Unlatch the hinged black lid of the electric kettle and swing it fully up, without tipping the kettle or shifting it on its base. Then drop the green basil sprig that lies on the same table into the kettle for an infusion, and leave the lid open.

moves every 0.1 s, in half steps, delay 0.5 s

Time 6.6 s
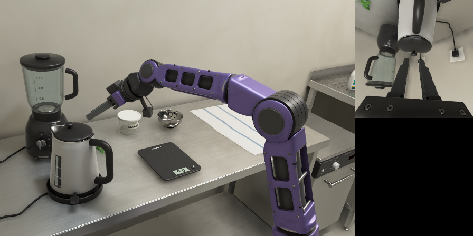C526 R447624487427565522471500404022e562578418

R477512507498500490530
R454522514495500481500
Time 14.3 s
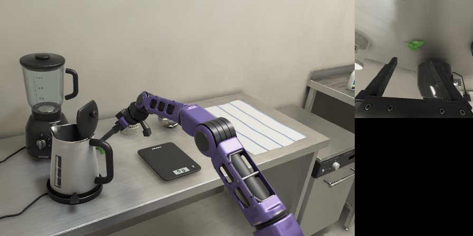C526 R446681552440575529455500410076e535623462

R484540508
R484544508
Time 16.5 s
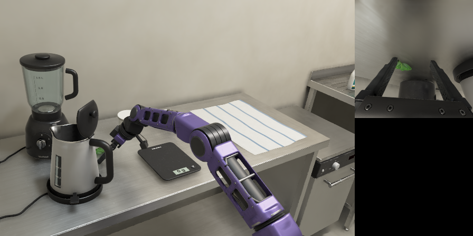C526 R446694539445582515473500404072e534623462

hold
R500504504502500499497
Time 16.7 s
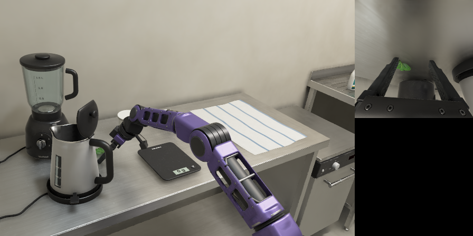C526 R446694539444582515473499404070e534623462

hold
R500504504500500500497
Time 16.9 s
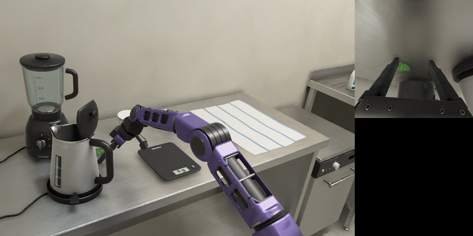C526 R446694539444582515473500404067e534622462

hold
R502502506502502499497
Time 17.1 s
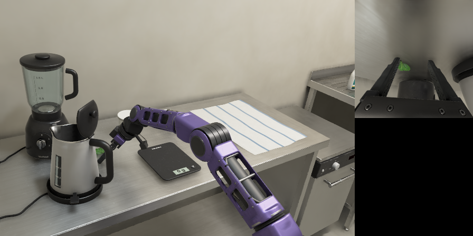C526 R446694539445582515473500404064e534622461

hold
R500502504502500499497
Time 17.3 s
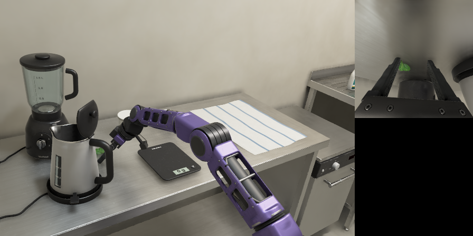C526 R446694539445582515473500404062e534622462

hold
R500502504502500499497
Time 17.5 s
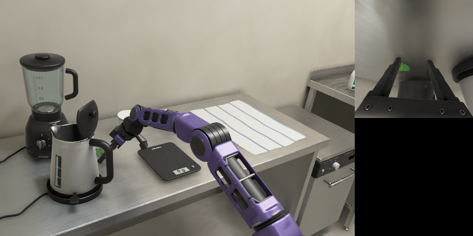C526 R446694539444582514474499404059e534623462

hold
R500502504502502499497
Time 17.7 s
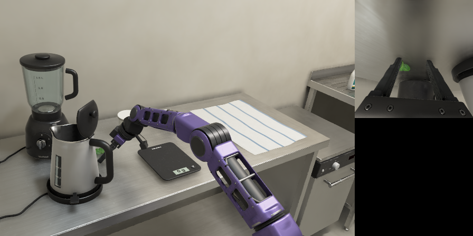C526 R446694539445582515473499404057e534622462

hold
R499504503500500500497
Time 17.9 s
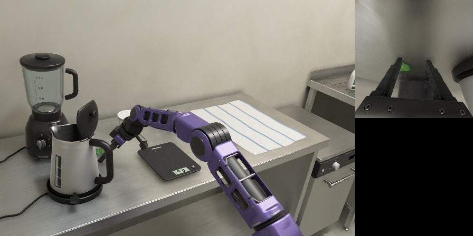C526 R446694539445582515473499404054e534623462

hold
R501502504502500499497
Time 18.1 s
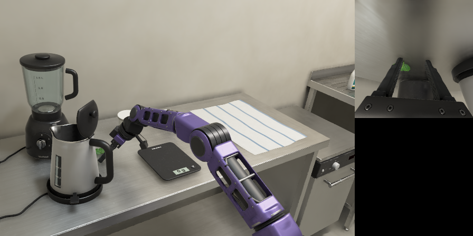C526 R446694539445582515473500404051e534623462

hold
R500502504502502499497
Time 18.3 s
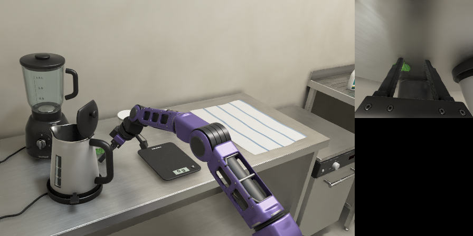C526 R446694539445582515473500404048e534622461

hold
R499504503500500500497
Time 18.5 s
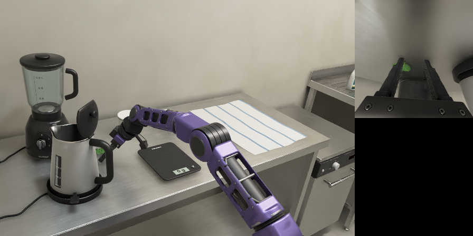C526 R446694539445582515473499404046e534623462

hold
R499502503500500500497
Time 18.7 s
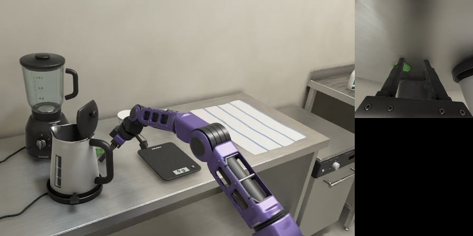C526 R446694539445582515473500404043e534623462

hold
R499502503502500499497
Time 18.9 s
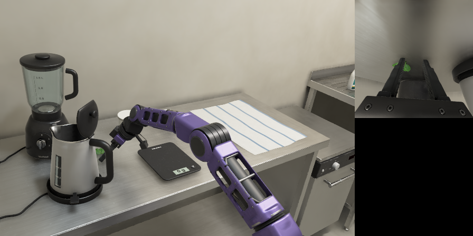C526 R446694539445582515473500404040e534622462

hold
R499502503502500499497
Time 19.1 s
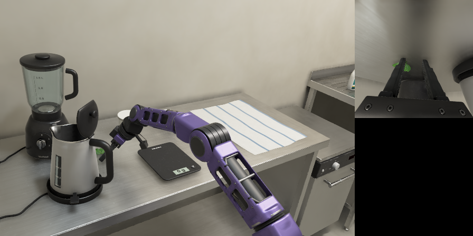C526 R446694539445582515473500404038e534623462

hold
R500502504501502502497
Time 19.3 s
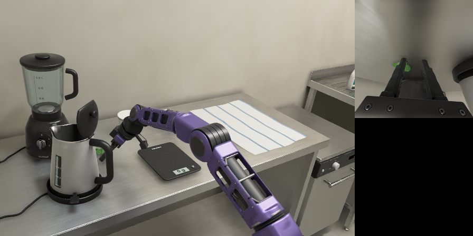C526 R446694539445582515473499404035e534623462

hold
hold
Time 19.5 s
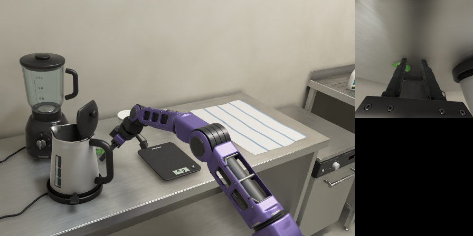C526 R446694539445582515473500404032e534623462

hold
R498502507500514496500
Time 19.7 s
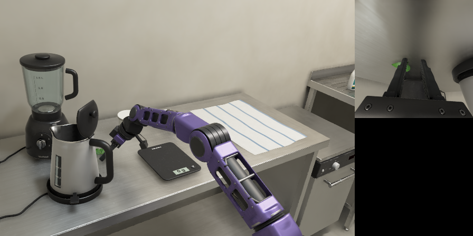C526 R446694539445582515473500404029e534623462

R499502513499528492497
R493500516498532490500
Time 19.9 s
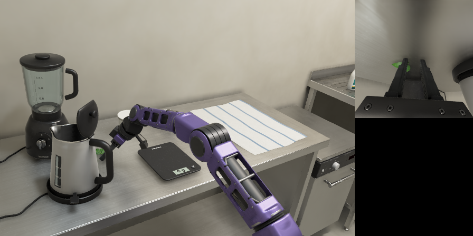C526 R446694539445582515473499404027e534623462

R489500515497534493497
R487500511498532494500
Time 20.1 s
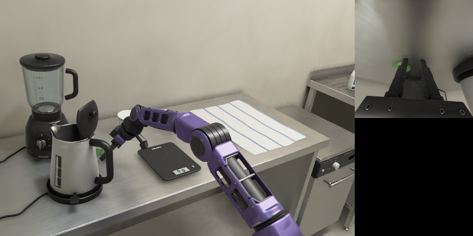C526 R446694539444582515473499404027e534623462

R491500510498526494497
R496500506499514496500
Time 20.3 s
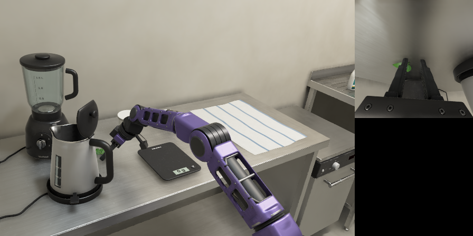C526 R446694540448583519466500406024e532623460

hold
hold
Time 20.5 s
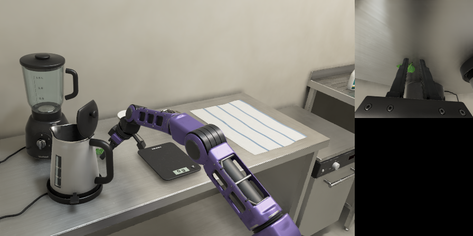C526 R445694542453585524455500411021e528625458

hold
R498500501500502500494
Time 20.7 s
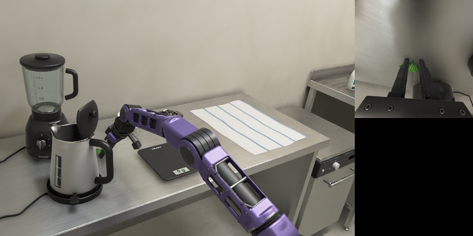C526 R444694543458586528445500417018e525628457

R496502501500502500492
hold
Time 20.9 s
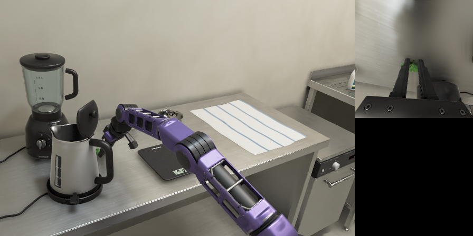C526 R444694544460587529442500419018e525629457

hold
hold
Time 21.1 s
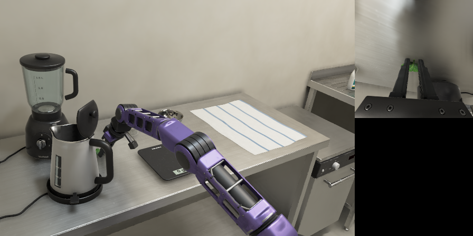C526 R444694544460587529442500419018e525629457

R498500501500500500528
R498498501
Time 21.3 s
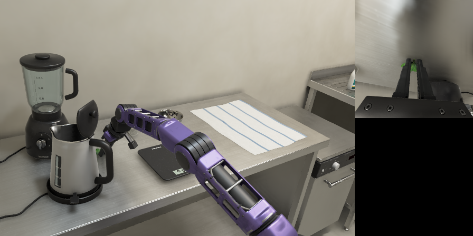C526 R444694544461587529441500419010e524630457

hold
R501500502
R501502502500500500503
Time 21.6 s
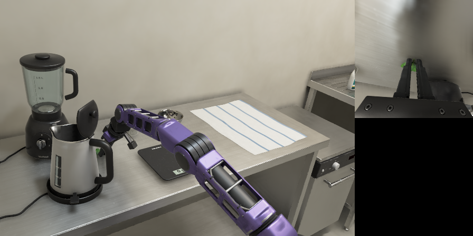C526 R444694544460587529441500419010e524630457

R500502500500500500490
hold
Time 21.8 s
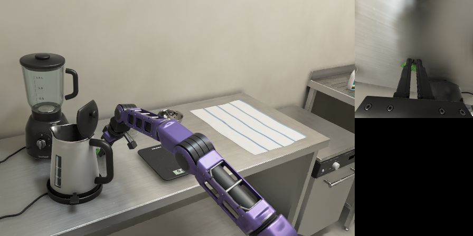C526 R443694544461587529441500419010e524630457

hold
hold
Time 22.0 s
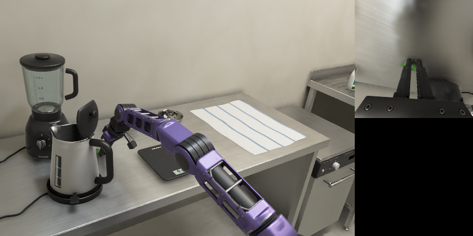C526 R444694544461587529441500419020e524630457

hold
hold
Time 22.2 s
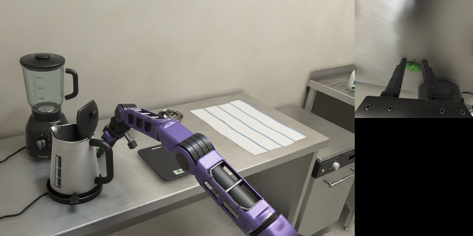C526 R444694544461587529441500419038e524630457

hold
hold
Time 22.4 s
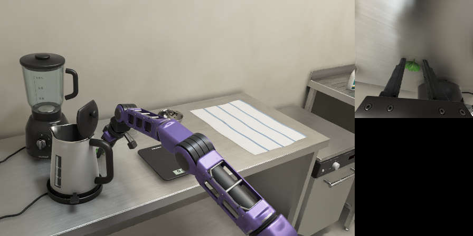C526 R443694544460587529441500419022e524630457

R501500502500500500497
hold
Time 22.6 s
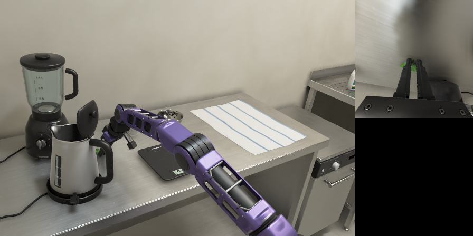C526 R443694544460587529441500419010e524630457

hold
hold
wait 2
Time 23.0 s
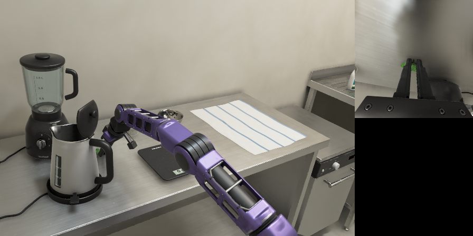C526 R443694544460587529441500419010e524630457

R500500500500500500506
hold
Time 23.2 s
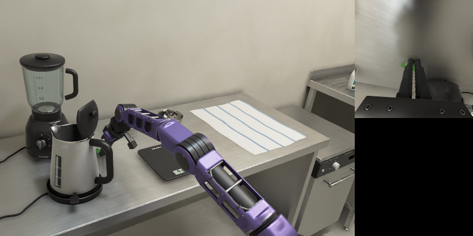C526 R444694544460587529441500419004e524630457

hold
hold
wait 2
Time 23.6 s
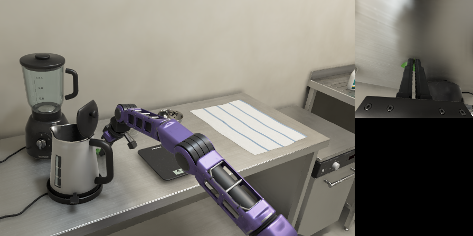C526 R444694544460587529441500419006e524630457

R499500498500500500496
hold
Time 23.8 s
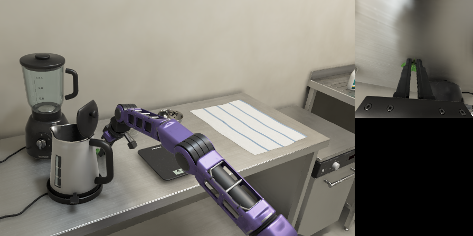C526 R444694544460587529441500419010e524630457

hold
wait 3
R506468498507488506500
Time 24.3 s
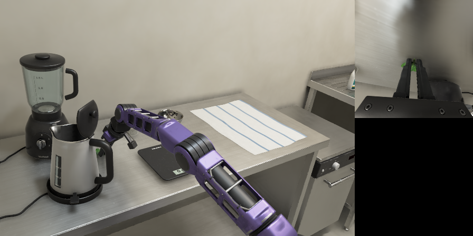C526 R444694544460587529441500419004e524630457

R510436494514478509500
R510424492517474510500
R503440490517472510500
R499448492515474511500
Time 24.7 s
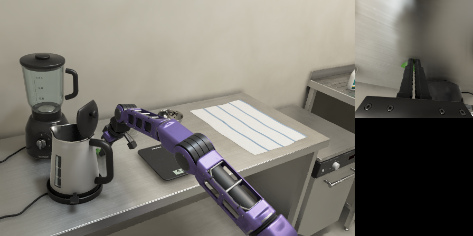C526 R444694544460587529441500419003e524630457

R499454492514478509500
R499476496508486503500
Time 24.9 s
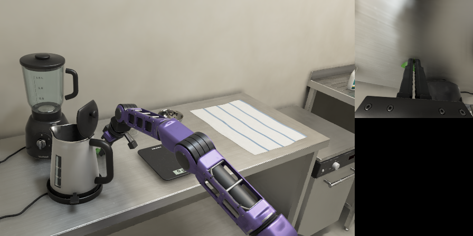C526 R444690544456585530446502416003e528622455

hold
R500502500500500500500
